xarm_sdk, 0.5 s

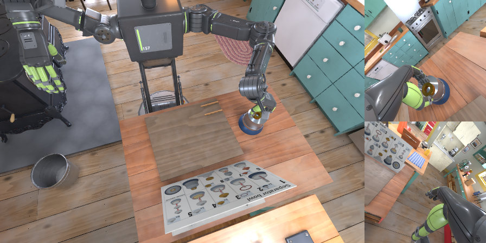R 369 -326 382, 0 0 -100, 100 0 0, 96, tips 15 -12 123, 21 106 124, 4 106 125, -13 107 122, -28 104 102. L 534 384 175, 1 0 -100, 1 -100 0, 30, tips 15 -22 124, 24 -68 126, 6 -66 125, -10 -42 56, -22 -42 51. Base. Camera 825 -18 827, -43 10 -90, 19 98 1
right.set_servo_cartesian([369.2, -325.6, 382.3, -179.9, -0.1, 90.0])
right.set_gripper_position(850)
right.move_thumb(14.9, -12.0, 123.1)
right.move_index(21.1, 105.6, 124.2)
right.move_middle(3.9, 106.3, 125.3)
right.move_ring(-12.5, 106.7, 121.6)
right.move_little(-28.1, 104.4, 102.2)
left.set_servo_cartesian([534.5, 383.6, 175.3, 179.7, -0.3, 0.7])
left.set_gripper_position(267)
left.move_thumb(15.1, -21.8, 124.3)
left.move_index(24.1, -67.8, 125.5)
left.move_middle(6.5, -66.1, 125.4)
left.move_ring(-10.4, -42.0, 56.4)
left.move_little(-22.0, -41.9, 51.3)
base.move(0.0, 0.0, 0.0)

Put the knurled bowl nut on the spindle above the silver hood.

right.set_servo_cartesian([368.9, -325.1, 382.5, -179.9, -0.1, 90.0])
left.set_servo_cartesian([511.1, 427.9, 176.8, 179.9, 0.3, 18.2])
left.set_gripper_position(135)
left.move_thumb(16.3, -39.5, 120.4)
left.move_index(22.8, -59.2, 123.5)
left.move_middle(6.2, -58.3, 122.3)
left.move_ring(-10.6, -42.1, 56.2)
left.move_little(-21.6, -41.9, 51.2)
base.move(0.0, 0.1, 0.0)
